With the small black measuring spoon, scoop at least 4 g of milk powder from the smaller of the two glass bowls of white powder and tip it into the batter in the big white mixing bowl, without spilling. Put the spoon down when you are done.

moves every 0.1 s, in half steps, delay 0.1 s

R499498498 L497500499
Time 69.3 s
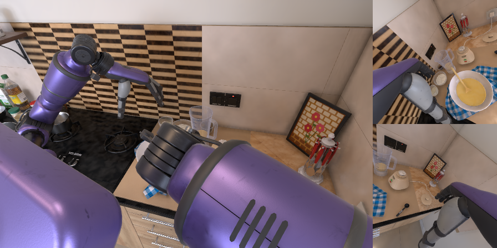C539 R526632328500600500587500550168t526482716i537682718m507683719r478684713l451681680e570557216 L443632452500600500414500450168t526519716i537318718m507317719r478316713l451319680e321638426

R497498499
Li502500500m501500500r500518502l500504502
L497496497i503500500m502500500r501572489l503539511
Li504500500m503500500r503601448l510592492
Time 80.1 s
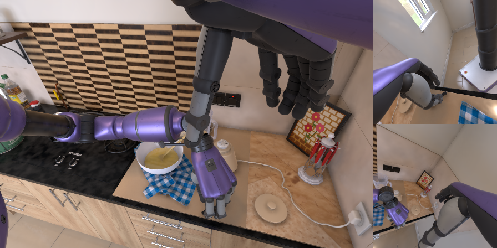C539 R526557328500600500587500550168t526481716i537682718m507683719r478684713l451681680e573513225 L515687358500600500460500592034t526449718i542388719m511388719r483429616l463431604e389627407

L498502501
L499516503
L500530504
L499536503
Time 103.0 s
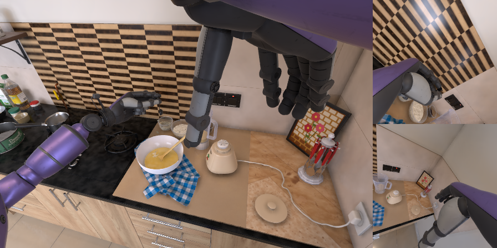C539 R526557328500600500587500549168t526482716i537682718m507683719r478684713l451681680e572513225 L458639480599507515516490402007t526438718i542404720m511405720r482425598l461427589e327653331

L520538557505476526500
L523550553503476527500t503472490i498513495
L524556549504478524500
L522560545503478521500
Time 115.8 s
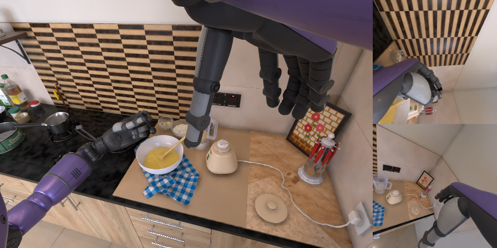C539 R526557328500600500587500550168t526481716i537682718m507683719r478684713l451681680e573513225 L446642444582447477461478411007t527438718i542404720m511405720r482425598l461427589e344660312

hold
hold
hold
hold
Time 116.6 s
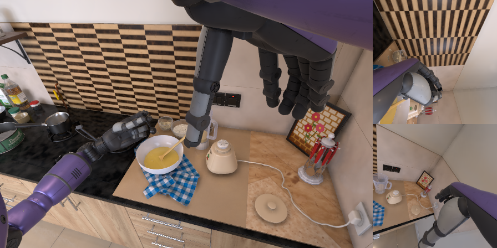C539 R526557328500600500587500550168t526481716i537682718m507683719r478684713l451681680e573513225 L446642444582447477461478411007t527438718i542404720m511405720r482425598l461427589e344660312

hold
hold
hold
hold
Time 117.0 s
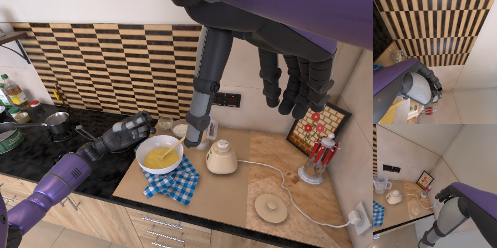C539 R526557328500600500587500550168t526481716i537682718m507683719r478684713l451681680e573513225 L446642444582447477461478411007t527438718i542404720m511405720r482425598l461427589e344660312

hold
hold
hold
hold
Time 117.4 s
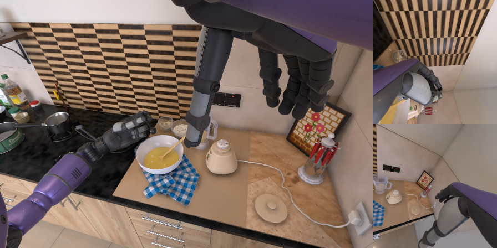C539 R526557328500600500587500550168t526481716i537682718m507683719r478684713l451681680e573513225 L446642444582447477461478411007t527438718i542404720m511405720r482425598l461427589e344660312

hold
hold
hold
hold
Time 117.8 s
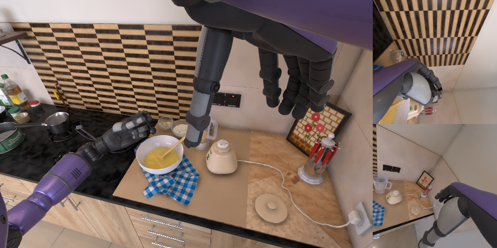C539 R526557328500600500587500550168t526482716i537682718m507683719r478684713l451681680e573513225 L446642444582447477461478411007t527438718i542404720m511405720r482425598l461427589e344660312

hold
hold
hold
hold
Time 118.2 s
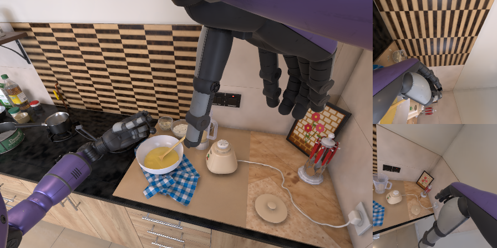C539 R526557328500600500587500550168t526481716i537682718m507683719r478684713l451681680e573513225 L446642444582447477461478411007t527438718i542404720m511405720r482425598l461427589e344660312

hold
hold
hold
hold
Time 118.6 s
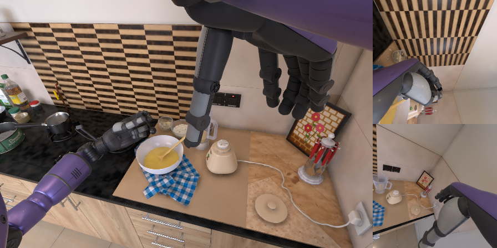C539 R526557328500600500587500550168t526481716i537682718m507683719r478684713l451681680e573513225 L446642444582447477461478411007t527438718i542404720m511405720r482425598l461427589e344660312

hold
hold
hold
hold
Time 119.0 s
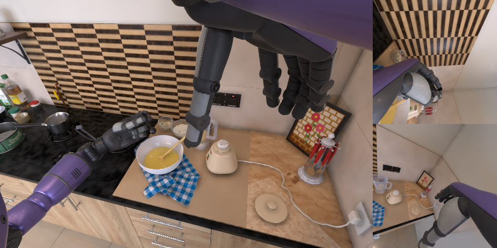C539 R526557328500600500587500550168t526481716i537682718m507683719r478684713l451681680e573513225 L446642444582447477461478411007t527438718i542404720m511405720r482425598l461427589e344660312

hold
hold
hold
hold
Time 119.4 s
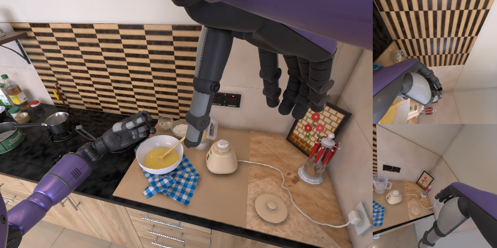C539 R526557328500600500587500550168t526481716i537682718m507683719r478684713l451681680e573513225 L446642444582447477461478411007t527438718i542404720m511405720r482425598l461427589e344660312

hold
hold
hold
hold
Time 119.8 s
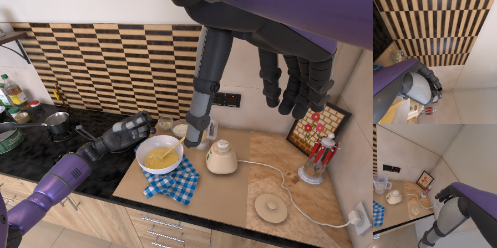C539 R526557328500600500587500550168t526481716i537682718m507683719r478684713l451681680e573513225 L446642444582447477461478411007t527438718i542404720m511405720r482425598l461427589e344660312

hold
hold
hold
hold
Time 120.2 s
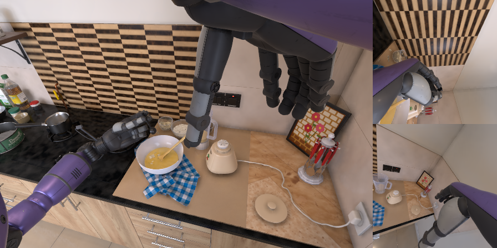C539 R526557328500600500587500550168t526481716i537682718m507683719r478684713l451681680e573513225 L446642444582447477461478411007t527438718i542404720m511405720r482425598l461427589e344660312

hold
hold
hold
hold
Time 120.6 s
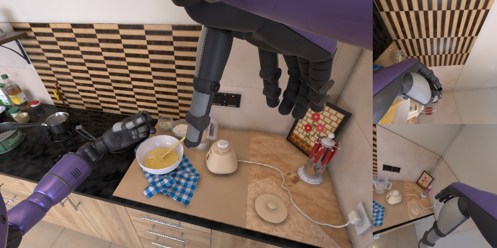C539 R526557328500600500587500550168t526481716i537682718m507683719r478684713l451681680e573513225 L446642444582447477461478411007t527438718i542404720m511405720r482425598l461427589e344660312

hold
hold
hold
hold
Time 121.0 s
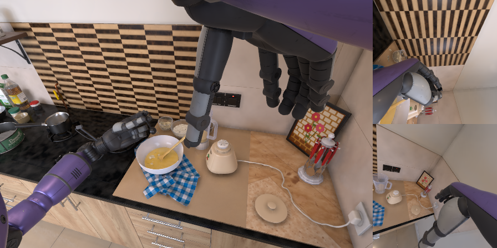C539 R526557328500600500587500550168t526481716i537682718m507683719r478684713l451681680e573513225 L446642444582447477461478411007t527438718i542404720m511405720r482425598l461427589e344660312

hold
hold
hold
hold
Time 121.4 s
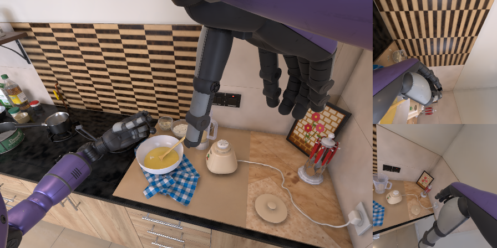C539 R526557328500600500587500550168t526481716i537682718m507683719r478684713l451681680e573513225 L446642444582447477461478411007t527438718i542404720m511405720r482425598l461427589e344660312

hold
hold
hold
hold
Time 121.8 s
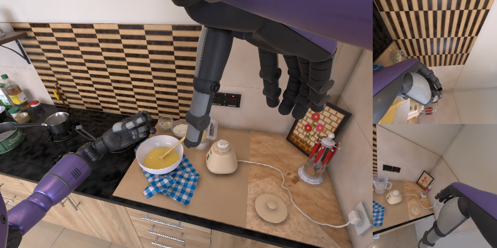C539 R526557328500600500587500550168t526481716i537682718m507683719r478684713l451681680e573513225 L446642444582447477461478411007t527438718i542404720m511405720r482425598l461427589e344660312

hold
hold
hold
hold
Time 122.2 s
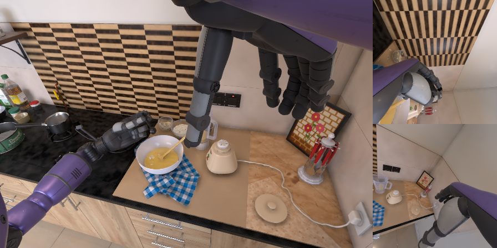C539 R526557328500600500587500550168t526481716i537682718m507683719r478684713l451681680e573513225 L446642444582447477461478411007t527438718i542404720m511405720r482425598l461427589e344660312

L503494538503496507500
L510490577505492515500
L514482592508490523500
L515484589508486529500
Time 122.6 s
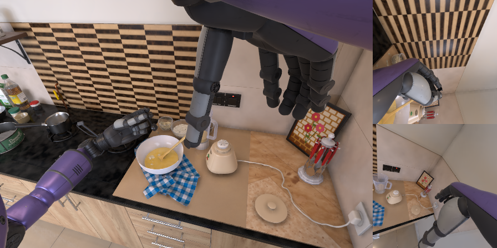C539 R526557328500600500587500550168t526481716i537682718m507683719r478684713l451681680e573513225 L448642452585451479464478409007t527438718i542404720m511405720r482425598l461427589e344660319

L515480585508482534500
L518478582509480535500
L519482579506480534500
L520490576506480534500e435454590
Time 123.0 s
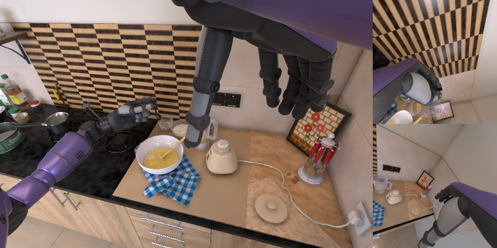C539 R526557328500600500587500550168t526481716i537682718m507683719r478684713l451681680e573513225 L452640472595472484478479405007t527438718i542404720m511405720r482425598l461427589e336656334

L517498569506480533500
L518504560505480531500
L516510546504482529500
L513512536504484524500
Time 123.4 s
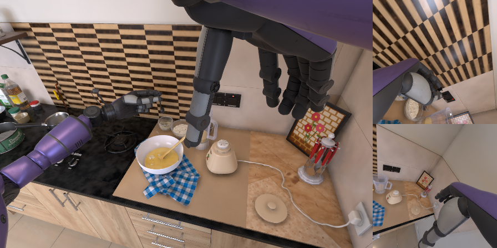C539 R526557328500600500587500550168t526481716i537682718m507683719r478684713l451681680e573513225 L458641488600496494494480402007t527438718i542404720m511405720r482425598l461427589e322646351

L512516527503486523500e493474558
L511524526503488523500e561532515
L513532525504486524500e619576478
L517542523505484526500e637580473
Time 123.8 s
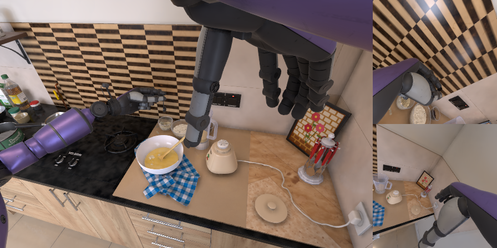C539 R526557328500600500587500550168t526481716i537682718m507683719r478684713l451681680e573513225 L461645496599512504506483402007t527438718i542404720m511405720r482425598l461427589e317640360

L520554520504484529500e636570475
L518564516504482529500t502473491i496515494m498514493e632560477
L518564512504484524500e619548478
L516560506504486518500
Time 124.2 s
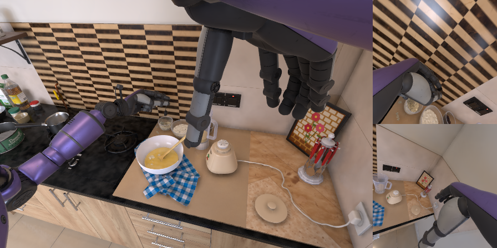C539 R526557328500600500587500549168t526481716i537682718m507683719r478684713l451681680e572513225 L465658502593533514519489402007t527438718i542404720m511405720r482425598l461427589e338653353

L508556499505490507500t502473491m500513494
L499554494505494496500
L494548492504498489500
L492540491506498489500
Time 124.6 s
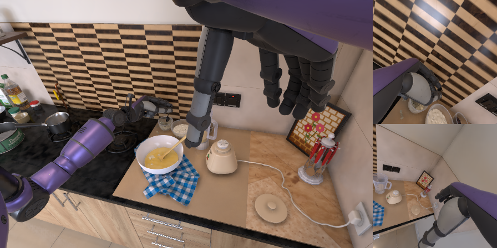C539 R527557328500600500587500550168t526482716i537682718m507683719r478684713l451681680e573513225 L467671503590538521526493404007t526438718i542404719m511405720r482425598l461427589e348658347

L492534491506498489500
L490530491504498489500
L489522494503500492500
L485516496500500496500
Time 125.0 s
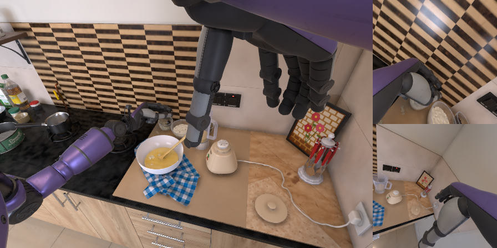C539 R526557328500600500587500550168t526482716i537682718m507683719r478684713l451681680e573513225 L466677502593529523526496403007t526438718i542404719m511405720r482425598l461427589e343657346

L484510494
L485506491
L483504492
L481502491
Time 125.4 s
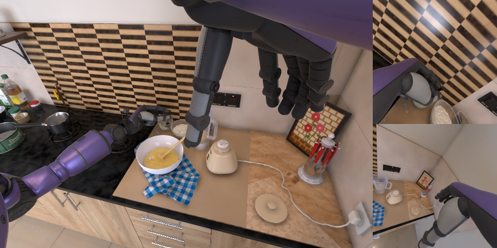C539 R526557328500600500587500550168t526481716i537682718m507683719r478684713l451681680e572513225 L464680501594526524526496403007t526438718i542404719m511405720r482425598l461427589e339655346

L481500491498500501500m498514493
L483498492499500503500
L494496496497500508500
L504498500492500517500
